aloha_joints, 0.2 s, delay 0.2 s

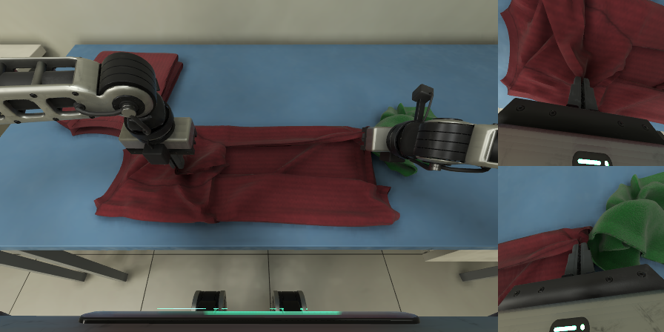R joints 80 69 -112 120 -158 50 83, 472 -290 847, 68 0 -73, -1 -100 0, 3. L joints 81 46 -96 122 -109 82 77, 380 151 875, 14 0 -99, -1 -100 0, 3. Torso joints 400. Base. Head 0 56. Camera 111 0 1260, 56 0 -83, 0 -100 0
[1.422, 0.811, -1.667, 2.132, -1.901, 1.424, 1.347, 0.03, 1.399, 1.209, -1.949, 2.098, -2.753, 0.868, 1.453, 0.02, 0.400, 0.000, 0.000, 0.000, 0.001, 0.979]

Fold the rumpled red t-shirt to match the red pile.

[1.371, 0.811, -1.722, 2.150, -1.988, 1.376, 1.389, 0.03, 1.352, 1.207, -1.949, 2.097, -2.838, 0.863, 1.509, 0.01, 0.401, 0.000, 0.000, 0.000, 0.001, 0.978]
